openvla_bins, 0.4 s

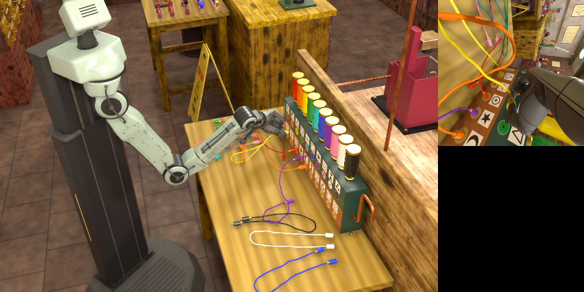R 277 -53 1973, 84 45 30, -3 -52 86, 1, tips 18 42 127, 25 70 132, 8 54 75, -14 52 67. Base. Camera 1331, -6 -79 -61

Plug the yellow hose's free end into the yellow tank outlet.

144 126 142 123 101 108 0 128 128 128 128 128 128 128 128 128 128 128 128 128 128 128
